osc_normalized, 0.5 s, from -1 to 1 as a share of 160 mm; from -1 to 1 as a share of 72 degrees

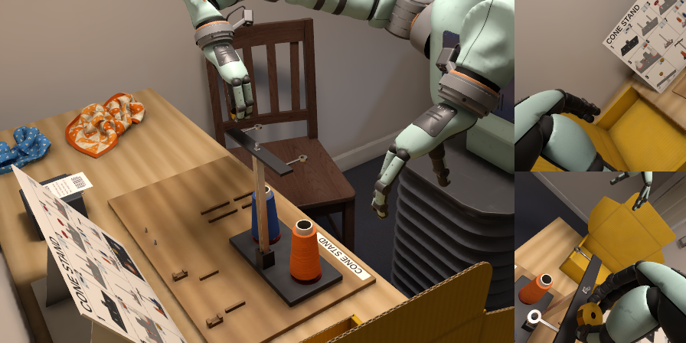R 556 -95 330, 0 0 -100, 11 99 0, 21, tips 13 19 104, 20 53 105, 5 52 106. L 501 269 359, 0 0 -100, -100 0 0, 81, tips 13 10 103, 18 -89 104, 3 -90 105. Base. Camera 892 671 747, -36 -76 -54, -88 46 -6

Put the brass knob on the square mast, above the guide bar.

[0.058, 0.323, -0.017, -0.003, -0.003, 0.308, 0.84, 0.000, 0.000, 0.000, 0.000, 0.000, 0.000, 0.000, 0.000, 0.000, 0.001, 0.006, -0.002, 0.000, 0.000, 0.000, -1.00, 0.000, 0.000, 0.000, 0.000, 0.000, 0.000, 0.000, 0.000, 0.000, 0.000, 0.000, 0.000]
